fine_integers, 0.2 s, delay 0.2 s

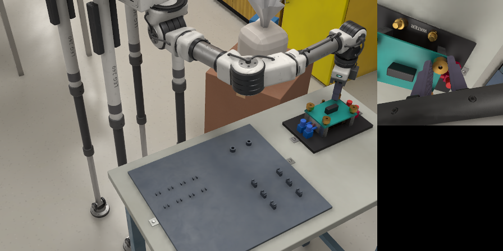R 704 320 80, 0 0 -100, -32 95 0, 24. Base. Camera 1257 -886 1038, -54 52 -66, 70 72 0
70409,32025,8011,-5131,30991,19,2444,0,0,0

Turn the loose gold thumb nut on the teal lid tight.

70497,31939,8024,9447,29954,15,1458,-1,-6,-3
